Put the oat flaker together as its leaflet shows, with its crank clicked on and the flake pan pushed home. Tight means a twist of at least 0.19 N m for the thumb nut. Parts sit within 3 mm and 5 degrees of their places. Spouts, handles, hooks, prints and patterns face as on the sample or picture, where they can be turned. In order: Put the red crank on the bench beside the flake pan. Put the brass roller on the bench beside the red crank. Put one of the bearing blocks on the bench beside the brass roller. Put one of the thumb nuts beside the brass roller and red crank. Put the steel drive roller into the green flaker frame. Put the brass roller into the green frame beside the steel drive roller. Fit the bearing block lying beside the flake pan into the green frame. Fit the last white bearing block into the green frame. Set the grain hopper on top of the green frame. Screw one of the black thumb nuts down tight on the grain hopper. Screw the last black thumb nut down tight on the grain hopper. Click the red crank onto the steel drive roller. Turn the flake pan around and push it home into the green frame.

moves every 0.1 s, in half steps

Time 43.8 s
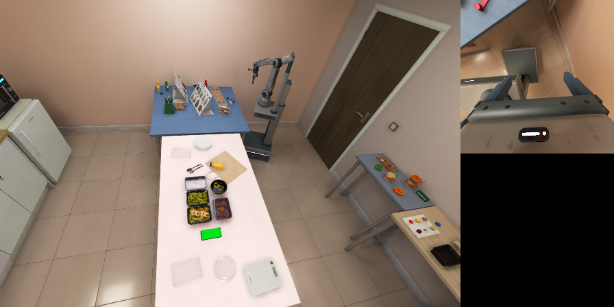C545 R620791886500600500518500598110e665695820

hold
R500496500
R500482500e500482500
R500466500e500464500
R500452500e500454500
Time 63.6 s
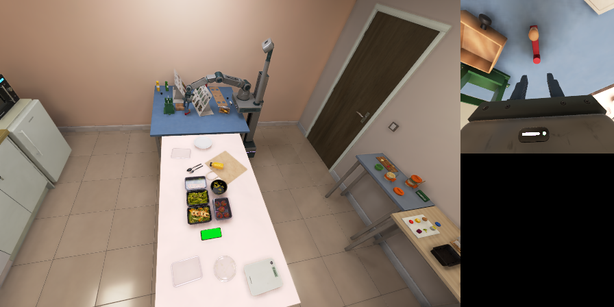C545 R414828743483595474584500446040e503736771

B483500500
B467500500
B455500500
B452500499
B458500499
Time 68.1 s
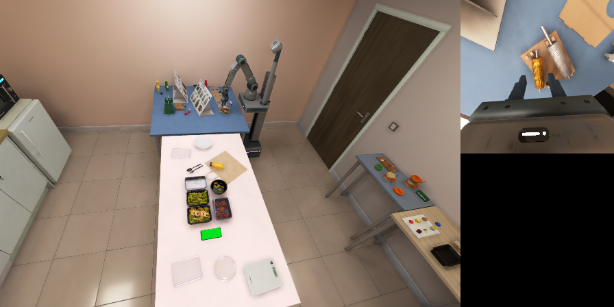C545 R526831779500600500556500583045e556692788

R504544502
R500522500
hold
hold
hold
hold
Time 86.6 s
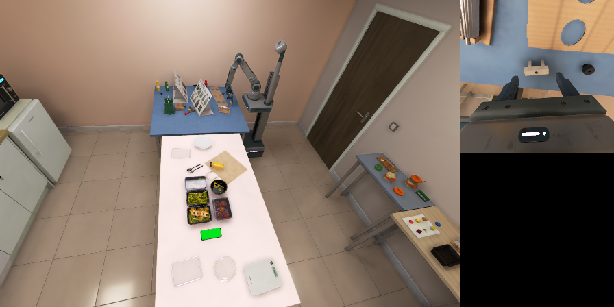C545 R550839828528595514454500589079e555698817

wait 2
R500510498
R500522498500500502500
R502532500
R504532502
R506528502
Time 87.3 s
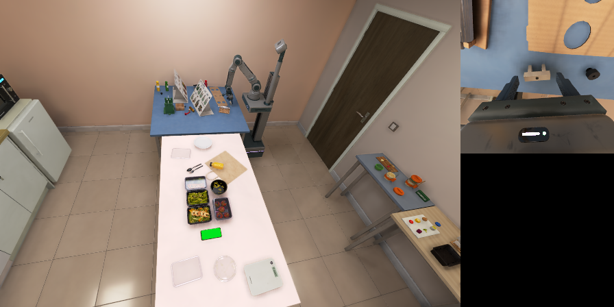C545 R550845828527595514454500589079e551702816

R506522504
R504514502
hold
hold
R500498500500500500460
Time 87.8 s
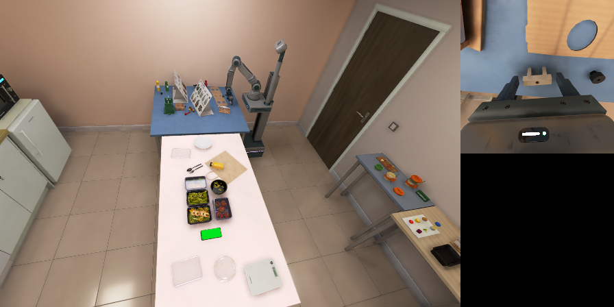C545 R551848829527595514454500589079e548705816

R500500500500500500460
R500500500500500500460
R500500500500500500490
R498500500500500500490
R500500500500500500490
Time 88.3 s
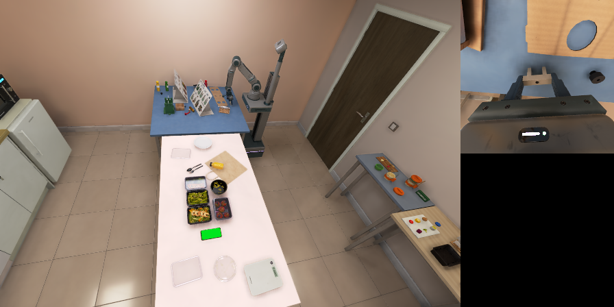C545 R551848829527595514454500589056e548705816

R500500500
hold
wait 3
R500488500
R500476500
R502460500
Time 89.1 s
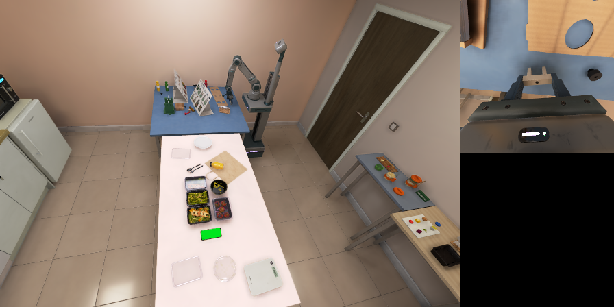C545 R551844829527595514454500589056e550703816

R502452500
R500458500
R500470500
R500486500
R500494500
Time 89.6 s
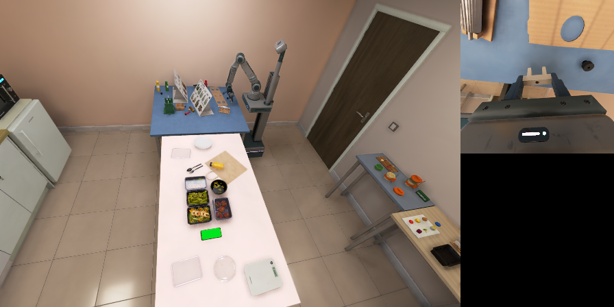C545 R551836829527595514454500589056e558695817

hold
hold
B504500500
B516500500
B532500500
B546500500
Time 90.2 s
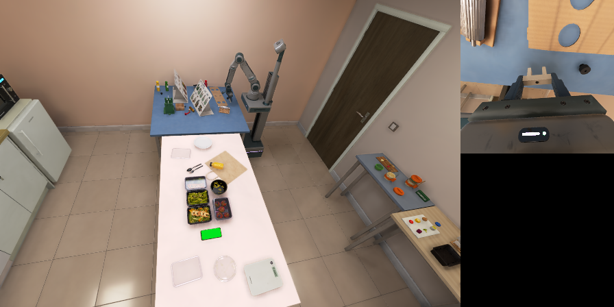C545 R546836827527595514454500589056e552695816

B555500500
B557500500
B553500500
B543500500
B528500500
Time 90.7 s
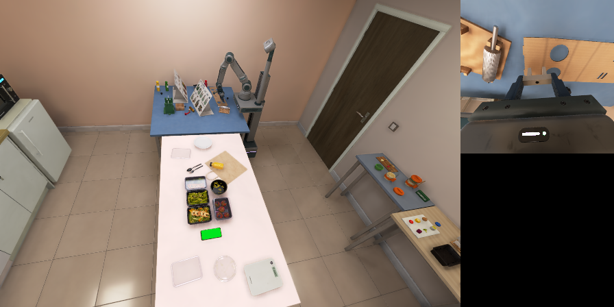C545 R521837822527595514454500589056e526695810

B512500500
hold
hold
hold
hold
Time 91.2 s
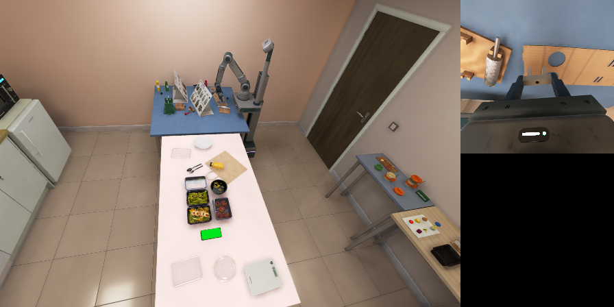C545 R516836821527595514454500589056e523695809

hold
R500496500
R500482500
R498464500
R492442499498496500500
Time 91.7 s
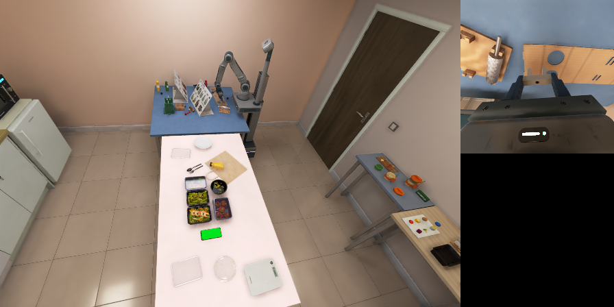C545 R516833821527595514454500589056e526693809

R484428495498492500500
R465416490496484502500
R449410487496476502500
R439406486496470502500
R433408484496468502500
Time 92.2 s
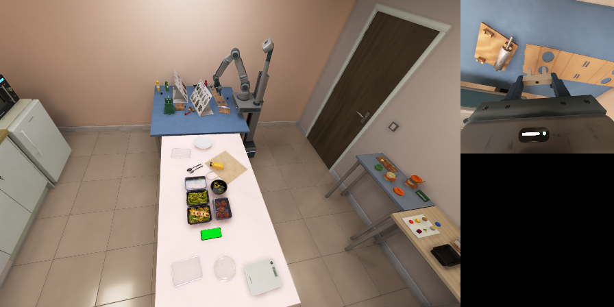C545 R507811818523596516440501580056e543682810

R433408484494468504500
R431410485494468504500
R429410485496466502500
R427414481496464502500
R423422481496462502500
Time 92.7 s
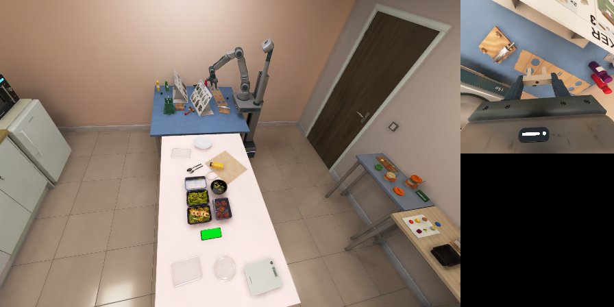C545 R489788814515597517419502558056e551679809

R423428481498462504500
R421440483498462504500
R419448481498462504500
R419458481500462502500
R420464479500460502500
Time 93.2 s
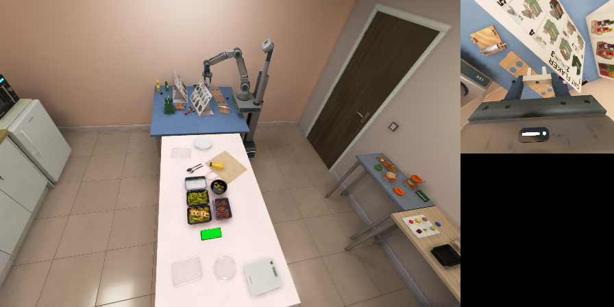C545 R469772809506598519404501527056e545681809

R420476479502460504500
R421488481502462504500
R421508481502462504500
R421530481502462502500
R425556483502462502500
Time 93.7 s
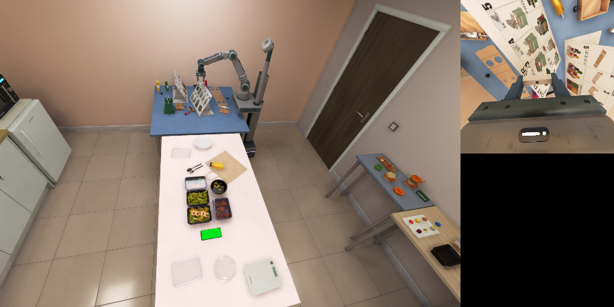C545 R448772804497598522400499493056e532688808

R431578483504464502500
R439594484504470504500
R447600485504474504500
R451604489504476502500
R451604489504476502500
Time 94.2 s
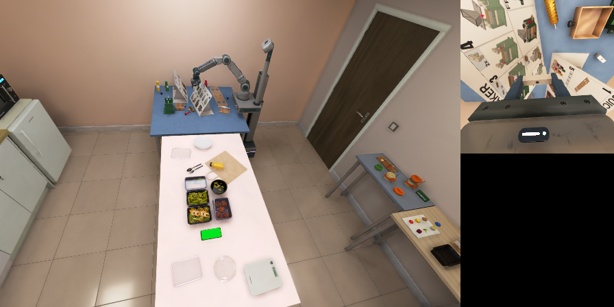C545 R433795800490597523406498467056e516702807

R449604487504474502500
R451602487504474502500
R451602487504476502500
R451602487504476502500
R457600489504478502500
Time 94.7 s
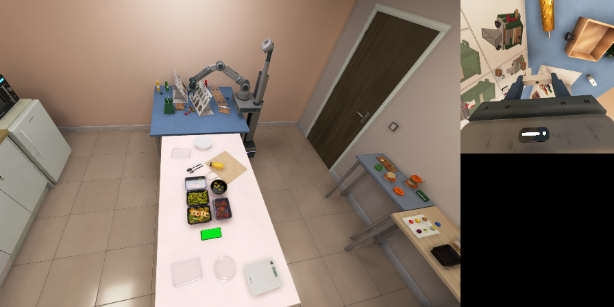C545 R421818797485596524414499449056e502721804

R465596492504482502500
R476586496502488502500
R484574495
R492556499500496500500
R498542500
